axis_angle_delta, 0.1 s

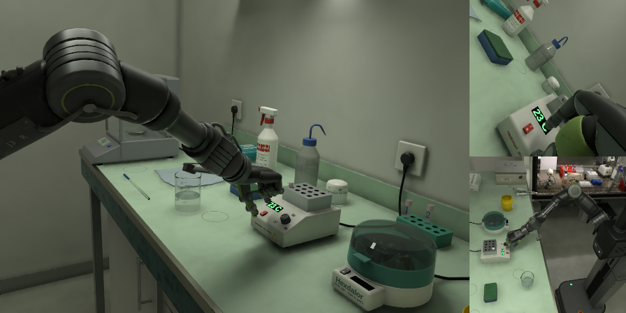R 643 -131 85, 31 -3 -95, 90 33 29, 23, tips 16 24 113, 17 76 113, 6 50 71, -12 46 63, -26 44 58. Camera 148 -805 414, 51 82 -26, 86 -52 5

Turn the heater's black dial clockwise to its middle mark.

position: 0.5 -0.9 0.2; rotation: -0.35 -0.17 0.92 9.3; gripper: 2.3; thumb: 0.0 0.0 0.0; index: 0.0 0.1 0.0; middle: 0.0 0.0 0.0; ring: 0.0 0.1 -0.1; little: 0.0 0.0 0.0
